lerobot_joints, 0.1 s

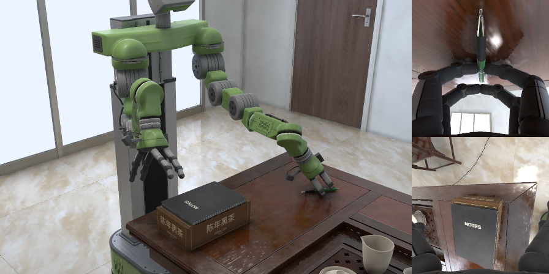R joints 29 14 75 51 117 152 -89, 557 -458 165, 37 -20 -91, -92 2 -38, 126, tips 18 -101 127, 18 102 129, -18 101 129, -18 -100 130. L joints -19 60 15 20 114 103 132, 756 113 10, 33 47 -82, -82 57 0, 5, tips 18 12 129, 18 -9 129, -18 -6 129, -18 6 129. Torso joints 490. Camera 1508 -1163 769, -68 64 -37, 69 73 0
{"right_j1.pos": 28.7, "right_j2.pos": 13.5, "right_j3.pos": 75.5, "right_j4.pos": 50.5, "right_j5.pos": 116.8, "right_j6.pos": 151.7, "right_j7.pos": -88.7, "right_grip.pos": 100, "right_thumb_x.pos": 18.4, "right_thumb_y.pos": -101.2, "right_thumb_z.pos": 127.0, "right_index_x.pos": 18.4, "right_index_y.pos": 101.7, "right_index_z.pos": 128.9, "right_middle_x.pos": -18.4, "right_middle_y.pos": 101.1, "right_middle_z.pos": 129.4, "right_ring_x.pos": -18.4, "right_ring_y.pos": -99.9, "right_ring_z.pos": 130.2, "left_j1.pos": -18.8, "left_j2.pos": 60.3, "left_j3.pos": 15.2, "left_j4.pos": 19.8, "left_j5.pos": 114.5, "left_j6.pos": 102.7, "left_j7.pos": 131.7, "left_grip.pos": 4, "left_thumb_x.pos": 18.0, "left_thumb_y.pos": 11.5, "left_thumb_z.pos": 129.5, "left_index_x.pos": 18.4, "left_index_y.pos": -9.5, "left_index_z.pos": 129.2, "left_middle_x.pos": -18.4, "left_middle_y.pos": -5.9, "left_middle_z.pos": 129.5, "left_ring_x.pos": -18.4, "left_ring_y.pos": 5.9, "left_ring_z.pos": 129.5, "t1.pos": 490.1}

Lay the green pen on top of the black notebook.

{"right_j1.pos": 28.7, "right_j2.pos": 13.6, "right_j3.pos": 75.4, "right_j4.pos": 50.5, "right_j5.pos": 116.8, "right_j6.pos": 151.7, "right_j7.pos": -88.7, "right_grip.pos": 100, "right_thumb_x.pos": 18.4, "right_thumb_y.pos": -101.8, "right_thumb_z.pos": 126.5, "right_index_x.pos": 18.4, "right_index_y.pos": 101.8, "right_index_z.pos": 128.9, "right_middle_x.pos": -18.4, "right_middle_y.pos": 101.8, "right_middle_z.pos": 128.8, "right_ring_x.pos": -18.4, "right_ring_y.pos": -102.9, "right_ring_z.pos": 128.7, "left_j1.pos": -18.8, "left_j2.pos": 60.3, "left_j3.pos": 15.0, "left_j4.pos": 19.8, "left_j5.pos": 114.4, "left_j6.pos": 102.7, "left_j7.pos": 131.8, "left_grip.pos": 0, "left_thumb_x.pos": 18.0, "left_thumb_y.pos": 6.5, "left_thumb_z.pos": 127.5, "left_index_x.pos": 18.4, "left_index_y.pos": -2.9, "left_index_z.pos": 126.2, "left_middle_x.pos": -18.4, "left_middle_y.pos": 1.4, "left_middle_z.pos": 125.7, "left_ring_x.pos": -18.4, "left_ring_y.pos": -1.4, "left_ring_z.pos": 125.7, "t1.pos": 490.0}
